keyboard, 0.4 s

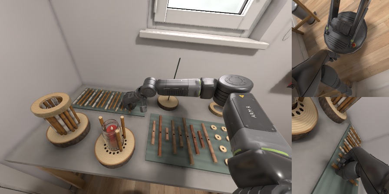R -64 462 427, 2 97 26, -100 0 8, 0, tips 15 37 125, 16 56 126, 6 44 73, -10 40 65, -21 39 59. L -298 631 -65, -48 88 -4, -88 -48 2, 96, tips 15 12 123, 21 -106 124, 4 -106 125, -13 -107 122, -28 -104 102. Base. Head -24 32. Camera 1270, 4 65 76, 100 -7 0

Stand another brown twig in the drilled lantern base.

R> a2 r1 s26 middle 0 0 -1 ring 0 -1 -1 little 1 0 -1
